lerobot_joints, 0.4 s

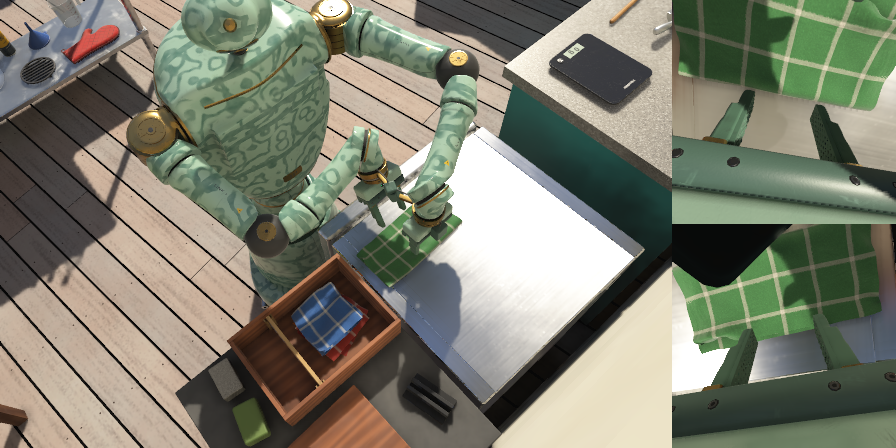R joints 80 -6 -89 97 90 -123 139, 422 107 66, 42 1 -91, 4 -100 1, 60. L joints 98 25 -100 86 119 -96 -88, 530 117 69, 0 0 -100, -4 100 0, 59. Torso joints 308. Base. Camera 901 -306 1177, -43 23 -87, 62 77 -10
{"right_j1.pos": 79.6, "right_j2.pos": -5.6, "right_j3.pos": -88.8, "right_j4.pos": 96.9, "right_j5.pos": 89.7, "right_j6.pos": -123.0, "right_j7.pos": 138.9, "right_grip.pos": 54, "left_j1.pos": 97.6, "left_j2.pos": 25.3, "left_j3.pos": -99.6, "left_j4.pos": 86.0, "left_j5.pos": 119.2, "left_j6.pos": -96.1, "left_j7.pos": -87.7, "left_grip.pos": 54, "t1.pos": 307.7, "forward.pos": 0.0, "left.pos": 0.0, "turn_left.pos": 0.0}

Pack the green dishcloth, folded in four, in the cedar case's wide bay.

{"right_j1.pos": 75.0, "right_j2.pos": -6.0, "right_j3.pos": -90.7, "right_j4.pos": 92.1, "right_j5.pos": 81.2, "right_j6.pos": -117.2, "right_j7.pos": 133.0, "right_grip.pos": 54, "left_j1.pos": 92.2, "left_j2.pos": 24.6, "left_j3.pos": -100.3, "left_j4.pos": 85.3, "left_j5.pos": 112.9, "left_j6.pos": -92.0, "left_j7.pos": -88.4, "left_grip.pos": 54, "t1.pos": 307.8, "forward.pos": 0.0, "left.pos": 0.0, "turn_left.pos": 0.0}
